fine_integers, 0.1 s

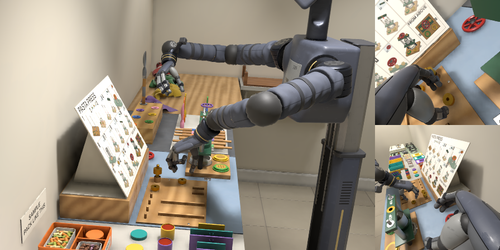R 502 -244 1057, -42 53 -73, 78 62 0, 62, tips 14 8 124, 24 85 125, 6 85 125, -10 40 66, -22 39 60. L 497 85 863, 0 0 -100, -95 31 0, 42, tips 15 -19 125, 24 -75 126, 6 -76 126, -10 -40 66, -21 -39 59. Base. Camera 717 1595 1521, -14 -94 -31, -99 13 6
50217,-24362,105704,-10560,-21962,-4180,6205,1448,786,12446,2405,8470,12537,609,8511,12542,-1010,4031,6574,-2161,3947,5952,49704,8486,86304,18435,-25431,43,4163,1523,-1880,12463,2373,-7529,12557,609,-7557,12562,-989,-4020,6601,-2087,-3919,5929,0,0,0

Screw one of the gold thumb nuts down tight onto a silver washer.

50213,-24346,105716,-10559,-21965,-4179,6204,1452,750,12450,2403,8488,12537,606,8529,12544,-1013,4035,6551,-2114,3954,5931,49717,8477,85690,18460,-25416,29,4190,1536,-1845,12467,2371,-7503,12582,607,-7578,12567,-1010,-4011,6547,-2108,-3908,5930,-13,0,0
